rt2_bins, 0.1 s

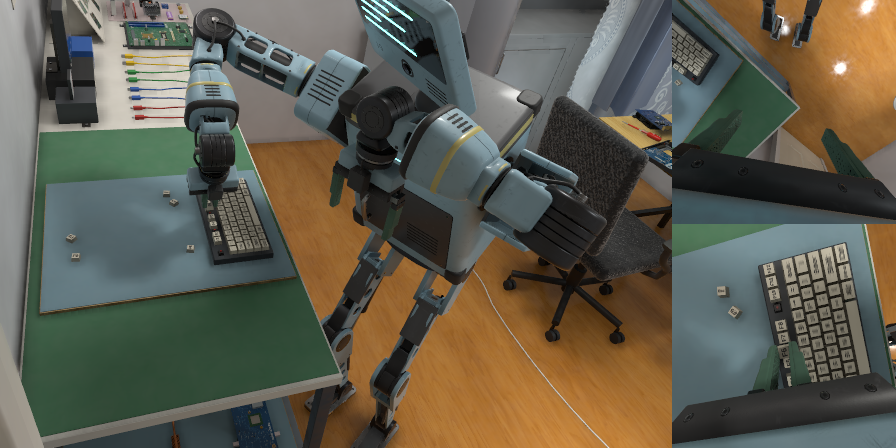R 332 -390 72, -17 -30 -94, -87 50 0, 15. L 362 51 324, 0 0 -100, 0 100 0, 110. Base. Camera 1045 439 925, -66 -42 -63, -63 76 16

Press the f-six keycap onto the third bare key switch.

0 128 128 125 130 127 128 254 128 128 128 128 128 128 0 128 128 128
